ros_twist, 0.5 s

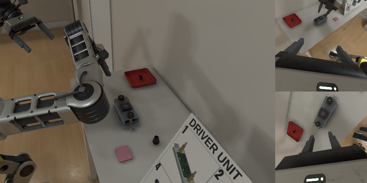R 473 -200 962, 34 -14 -93, -90 -35 -28, 47. L 370 65 1049, 27 -73 -63, -95 -31 -5, 110. Camera 35 -808 1450, 57 56 -59, 71 -70 2

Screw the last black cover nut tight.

right_twist: {linear: {x: -0.014, y: 0.007, z: 0.008}, angular: {x: -0.08, y: -0.07, z: 0.12}}
right_gripper: {position: 0.047}
left_twist: {linear: {x: 0.000, y: 0.000, z: 0.000}, angular: {x: 0.00, y: 0.00, z: 0.00}}
left_gripper: {position: 0.110}
